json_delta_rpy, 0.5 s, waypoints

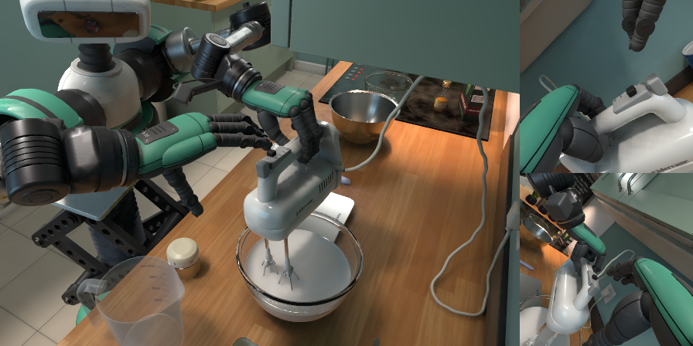R 460 -283 322, 43 40 -81, 42 70 57, 96, tips 15 -13 123, 21 106 124, 4 106 125, -13 107 122, -28 104 102. L 538 -148 275, 50 -11 -86, -83 25 -51, 0, tips 13 -40 121, 22 -52 121, 6 -48 122, -10 -44 56, -22 -42 51. Base. Camera 631 -657 632, -25 76 -61, 95 31 0

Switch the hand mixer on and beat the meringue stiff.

{"right": {"position": {"x": -1.2, "y": 0.7, "z": 0.1}, "thumb": {"thumb_x": -0.1, "thumb_y": -0.1, "thumb_z": 0.3}, "index": {"index_x": 0.4, "index_y": -0.5, "index_z": 0.4}, "middle": {"middle_x": 0.6, "middle_y": -0.5, "middle_z": 0.0}, "little": {"little_x": 0.3, "little_y": -0.1, "little_z": 0.5}}, "left": {"position": {"x": 32.7, "y": 16.0, "z": 3.1}, "rotation": {"roll": -0.4, "pitch": -0.1, "yaw": -0.1}, "thumb": {"thumb_x": 4.5, "thumb_y": -34.0, "thumb_z": -19.0}, "index": {"index_x": -2.3, "index_y": 16.0, "index_z": -7.9}, "middle": {"middle_x": -1.5, "middle_y": 10.1, "middle_z": -6.2}, "ring": {"ring_x": -0.1, "ring_y": 0.4, "ring_z": -0.5}, "little": {"little_x": 0.8, "little_y": 0.8, "little_z": 0.6}}}
